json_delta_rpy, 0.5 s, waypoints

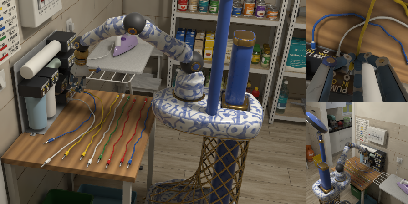R 617 19 135, 11 0 -99, 18 98 2, 2, tips 0 -13 146, 9 4 145, -2 5 142. Base. Camera -39 1747 1075, 14 -87 -48, -98 -18 4

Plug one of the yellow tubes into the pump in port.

{"arm": {"position": {"x": 18.4, "y": -1.2, "z": 2.0}, "rotation": {"roll": 0.0, "pitch": -0.7, "yaw": 0.5}, "grip": 0.00, "thumb": {"thumb_x": 0.0, "thumb_y": 12.0, "thumb_z": -6.0}, "index": {"index_x": -12.0, "index_y": -6.0, "index_z": -7.0}, "middle": {"middle_x": 5.0, "middle_y": -6.0, "middle_z": -4.0}}}
